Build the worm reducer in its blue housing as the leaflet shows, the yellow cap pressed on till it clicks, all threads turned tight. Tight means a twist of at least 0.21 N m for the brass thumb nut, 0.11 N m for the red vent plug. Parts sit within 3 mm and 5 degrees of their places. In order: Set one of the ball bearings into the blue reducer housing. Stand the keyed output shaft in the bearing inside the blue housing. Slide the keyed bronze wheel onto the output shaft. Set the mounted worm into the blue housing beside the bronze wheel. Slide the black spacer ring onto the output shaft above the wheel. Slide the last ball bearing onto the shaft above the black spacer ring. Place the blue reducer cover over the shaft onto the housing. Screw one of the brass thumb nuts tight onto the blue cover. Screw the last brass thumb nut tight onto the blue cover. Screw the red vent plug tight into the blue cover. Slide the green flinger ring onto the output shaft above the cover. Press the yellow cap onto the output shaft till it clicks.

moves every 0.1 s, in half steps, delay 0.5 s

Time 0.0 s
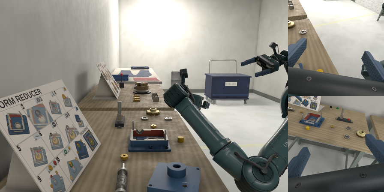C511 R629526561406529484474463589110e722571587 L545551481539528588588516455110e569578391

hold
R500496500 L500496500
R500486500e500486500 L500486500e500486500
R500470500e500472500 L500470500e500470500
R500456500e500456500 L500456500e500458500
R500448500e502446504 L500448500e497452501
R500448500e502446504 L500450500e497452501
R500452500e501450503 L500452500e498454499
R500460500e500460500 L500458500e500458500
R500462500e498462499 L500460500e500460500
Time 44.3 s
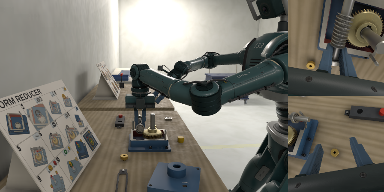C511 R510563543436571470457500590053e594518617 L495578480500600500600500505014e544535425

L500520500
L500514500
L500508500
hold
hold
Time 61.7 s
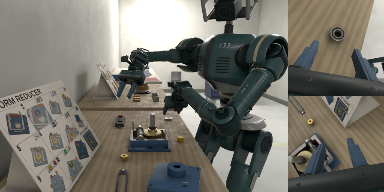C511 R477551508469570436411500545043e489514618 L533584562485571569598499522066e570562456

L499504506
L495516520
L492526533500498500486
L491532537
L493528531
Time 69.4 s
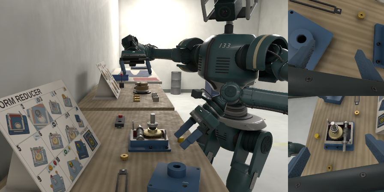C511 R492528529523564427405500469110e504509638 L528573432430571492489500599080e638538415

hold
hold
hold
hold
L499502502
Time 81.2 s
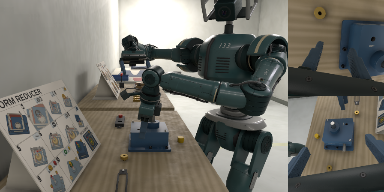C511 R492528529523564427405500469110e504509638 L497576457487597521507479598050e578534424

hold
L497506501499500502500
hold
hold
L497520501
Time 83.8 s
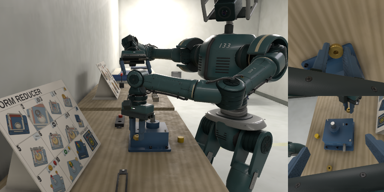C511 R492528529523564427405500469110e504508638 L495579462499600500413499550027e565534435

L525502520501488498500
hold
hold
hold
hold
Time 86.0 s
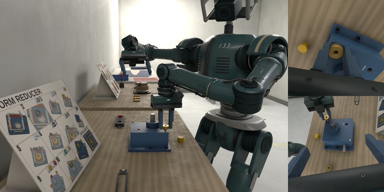C511 R491528529523564427405500469110e504509638 L520577477500600500402500478027e574534426

L500510500500610500500
L501510498500608500500
L501510498500608500500
L501510498499610502500
L501510498499610502500
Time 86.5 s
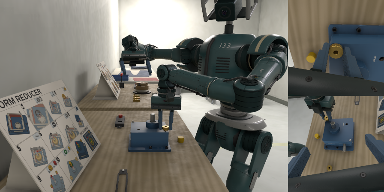C511 R492528529523564427405500469110e504509638 L520577477500600500403500525027e574532426

L501510498500610500500
L501510498500608500500
L502508497500608500500
L502508497500610500500
L502508497498608499500
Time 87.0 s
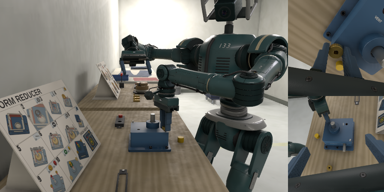C511 R492528529523564427405500469110e504509638 L520577477500600500466500594027e573528425

L502508497498608499500
L500508496500610500500
L500508496499608502500
L500508496499608502500
L500506496499608502500
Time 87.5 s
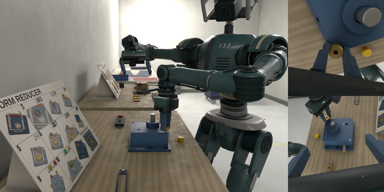C511 R492528529523564427405500469110e504509638 L520577477500600500559500580027e573525424

L500506496499608502500
L500506496499610502500
L499506494499610502500
L498506496499610502500
L498506496499608502500
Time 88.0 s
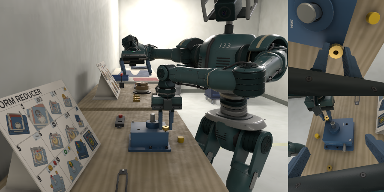C511 R492528529523564427405500469110e504509638 L520577477500600501600500496027e573522424

L498504496499608502500
L498504496499610502500
L498504496499608502500
L498504496499602502500
L497504498500566500500
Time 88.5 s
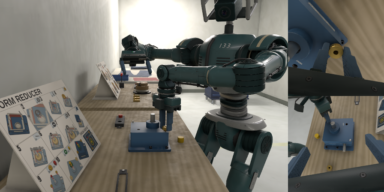C511 R492528529523564427405500469110e504509638 L520577477500600500553500415027e573519423

L498504499500528500500
hold
hold
L500500500
hold
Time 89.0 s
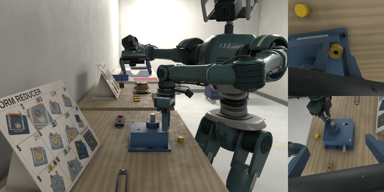C511 R492528529523564427405500469110e504509638 L520577477500600500462500407027e572517423

hold
hold
L500500500500500500510
L500500500500500500508
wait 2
L500500500500498500500
L498502499500466500500
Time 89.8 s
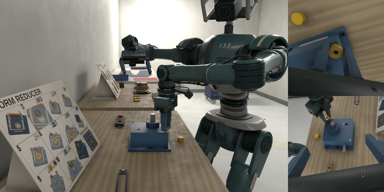C511 R492528529523564427405500469110e504509638 L520577477501600500451500413027e572517423

L498504499500424500500
L498504499500398500500
L500502500500392500500
L500500500500392500500
L500500500500392500500
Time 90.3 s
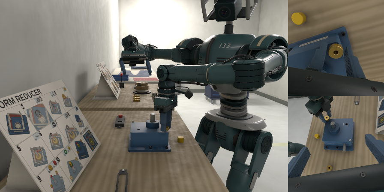C511 R492528529523564427405500469110e504509638 L520577477501600500453500412035e572517423

L500500500500392500500
L500500500500392500500
L500500500500392500500
L500500500500392500500
L500500500500392500500
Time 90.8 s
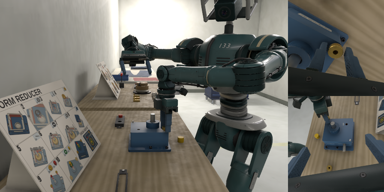C511 R492528529523564427405500469110e504509638 L520578477500600500541500409035e573519423

L500500500500394500500
L500500500500392500500
L500500500500392500500
L500500500500392500500
L500502500500394500500
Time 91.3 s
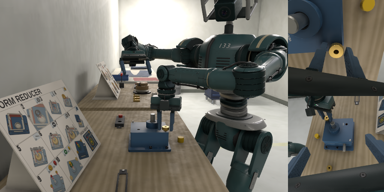C511 R492528529523564427405500469110e504509638 L520578477500600500599500483035e573522424

L500500500500392500500
L500500500500392500500
L502500501500392500500
L500500500500392500500
L500500500500392500500
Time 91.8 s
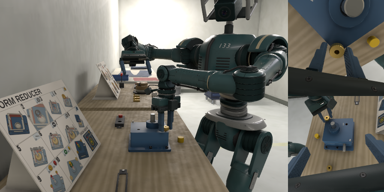C511 R492528529523564427405500469110e504509638 L520578477500600500570500572035e573525424

L500500500500392500500
L500500500501392498500
L500500500500394500500
L500502500500394500500
L500500500500394500500
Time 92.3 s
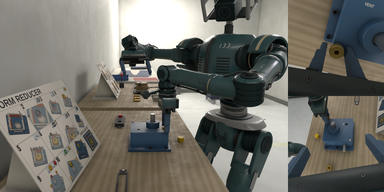C511 R492528529523564427405500469110e504509638 L520578477500600500480500598035e574528425

L500500500501412498500
L500500500500438500500
L500500500500468500500
L500500500500488500500
hold
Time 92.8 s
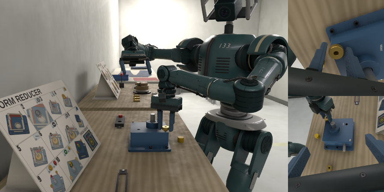C511 R492528529523564427405500469110e504509638 L520578477500600500408500539035e574533426

L500500500500500500465
hold
hold
hold
L500500500500504500500
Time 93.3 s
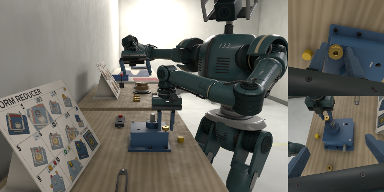C511 R492528529523564427405500469110e504509638 L520578477500600500400500500035e575535427

L500500500500536500500
L500500500500578500500
L500500500500604500500
L500500500500612500500
L502500501500612500500
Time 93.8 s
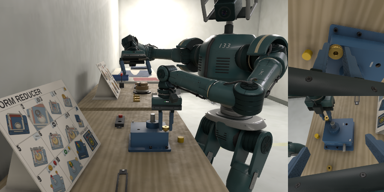C511 R492528529523564427405500469110e504509638 L520578477500600500400500501027e575535427

L502500501499610502500
L503500499499612502500
L503500499500610500500
L503500499500610500500
L504500498500612500500
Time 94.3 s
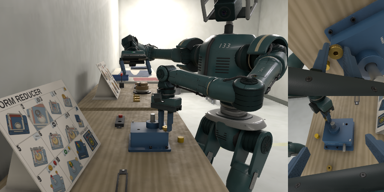C511 R491528529523564427405500469110e504509638 L520578477500600500429500570027e574532426

L504500498500612500500
L502500497500612500500
L502500497500612500500
L503500495499612502500
L501500494499610502500
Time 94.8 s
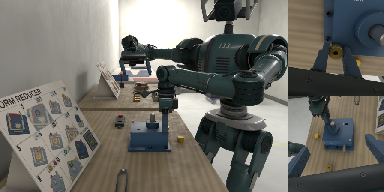C511 R491528529523564427405500469110e504509638 L519578477500600500520500598027e573528425

L501500494499610502500
L501500494497610501500
L500500493497610501500
L499500494499610502500
L499500494499610502500
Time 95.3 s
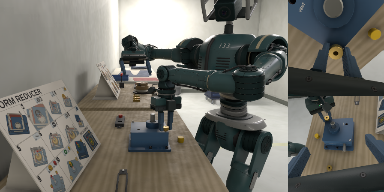C511 R491528529523564427405500469110e504509638 L520578477500600501594500535027e573524424

L499500494499612502500
L499500494499612502500
L496500495501610503500
L496500495501610503500
L498500496501610503500
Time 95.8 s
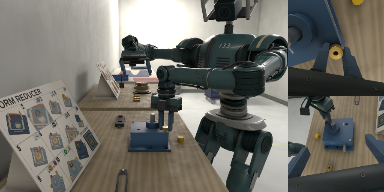C511 R492528529523564427405500469110e504509638 L520578477501600501580500440027e573522424

L497500498501608503500
L497500498501576503500
hold
hold
hold
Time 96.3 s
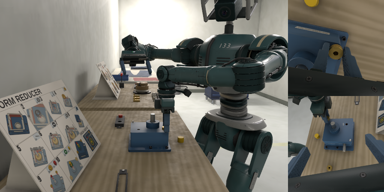C511 R492528529523564427405500469110e504509638 L520578477501600500493500400027e572519424

L497500498500500500510
L497500498500500500508
hold
hold
L501500503502484501500
L499500502502444501500
